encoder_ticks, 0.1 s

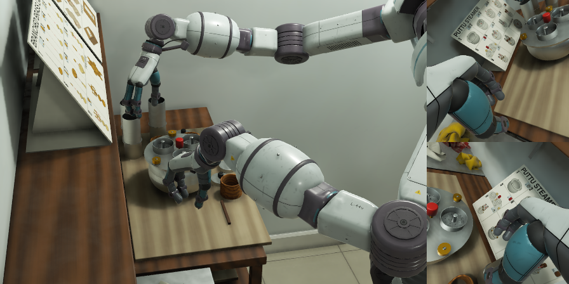R joints 73 25 -41 64 73 -76 -40, 870 -149 214, -2 1 -100, 48 88 0, 68, tips 22 14 153, 33 102 155, 9 103 154. L joints 54 63 -44 111 64 -61 11, 660 304 205, 0 0 -100, -87 49 0, 33, tips 22 -31 153, 34 -84 155, 9 -84 154. Torso joints 540. Base. Camera 452 1608 1174, 10 -85 -52, -99 -12 1
2873,2333,1581,2776,2879,1179,1596,68,22,14,153,33,102,155,9,103,154,2661,2762,1547,3312,2781,1358,2168,33,22,-31,153,34,-84,155,9,-84,154,540,0,0,2048

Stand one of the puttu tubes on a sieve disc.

2896,2313,1582,2703,2849,1214,1598,67,22,17,153,33,102,155,9,102,154,2660,2762,1548,3312,2782,1359,2168,33,22,-31,153,34,-85,155,9,-84,155,540,0,0,2048
